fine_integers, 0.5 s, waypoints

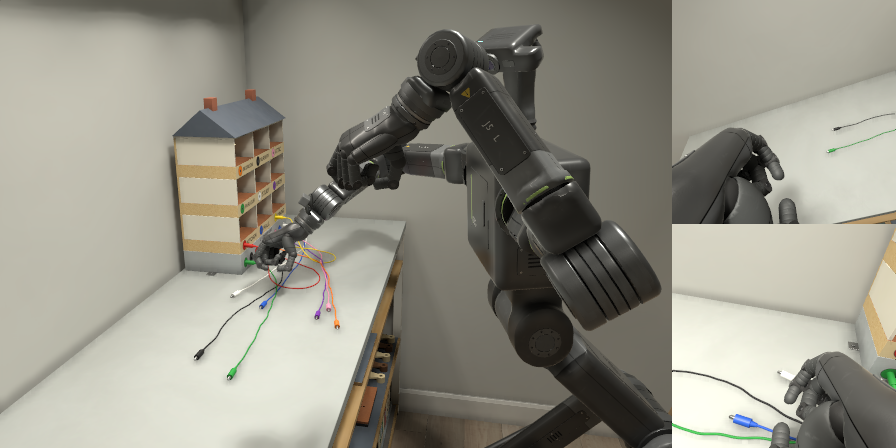R 546 -175 67, 13 51 -85, 96 -27 -2, 10, tips 17 29 106, 17 65 107, 6 43 74, -10 40 66, -21 40 59. L 336 327 400, 0 -29 -96, -100 0 0, 10, tips 17 -29 106, 18 -65 108, 6 -43 74, -10 -40 66, -21 -39 59. Base. Camera 365 1132 602, 2 -95 -30, -100 -2 -1
54582,-17494,6729,-21814,-16392,-6105,1016,1691,2926,10591,1746,6539,10747,626,4344,7403,-1006,4009,6606,-2122,3952,5892,33578,32745,39998,20606,-20626,3083,1030,1733,-2895,10595,1777,-6521,10772,626,-4329,7419,-986,-4019,6588,-2148,-3863,5906,0,0,0

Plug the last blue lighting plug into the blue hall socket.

55605,-15900,3474,-21435,-16854,-6184,1020,1626,2866,10598,1738,6505,10742,623,4397,7415,-1010,4010,6605,-2165,3947,5825,33464,32670,40091,20596,-20624,3089,981,1675,-2935,10606,1799,-6542,10788,625,-4336,7436,-988,-4034,6530,-2113,-3844,5836,-7,14,3
